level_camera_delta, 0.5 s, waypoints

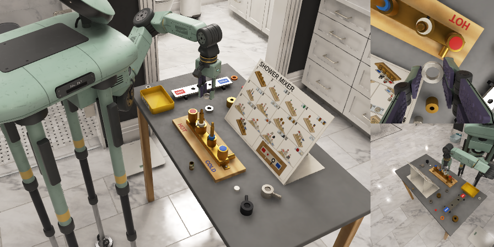R 86 836 1188, 1 100 0, -80 0 60, 30. Base. Camera 1022, 0 64 77, 100 0 0

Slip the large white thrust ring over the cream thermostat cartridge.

R478511441500521501496
